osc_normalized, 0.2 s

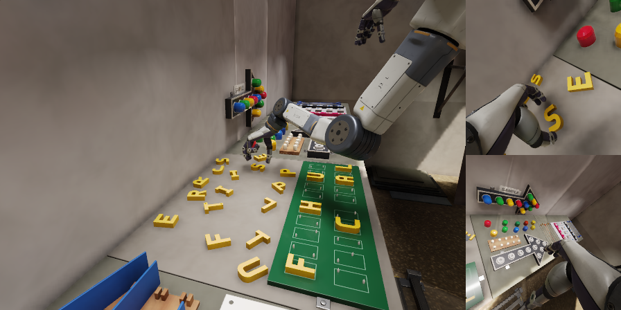R 516 59 461, 0 0 -100, 100 0 0, 96, tips 15 -12 123, 21 106 124, 4 106 125, -13 107 122, -28 104 102. L 559 461 45, -8 8 -99, -70 -71 0, 66, tips 15 -6 124, 24 -87 125, 6 -87 125, -10 -40 66, -22 -40 59. Base. Camera -345 784 413, 91 -22 -34, -25 -97 -3

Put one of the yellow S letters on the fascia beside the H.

[0.000, 0.000, 0.000, 0.000, 0.000, 0.000, -1.00, 0.000, 0.000, 0.000, 0.000, 0.000, 0.000, 0.000, 0.000, 0.000, 0.000, 0.000, 0.000, 0.000, 0.000, 0.000, 0.001, 0.002, -0.002, 0.000, 0.000, 0.000, -0.37, 0.000, 0.000, 0.000, 0.000, 0.000, 0.000, 0.000, 0.000, 0.000, 0.000, 0.000, 0.000, 0.000, 0.000, 0.000, 0.000, 0.000, 0.000]
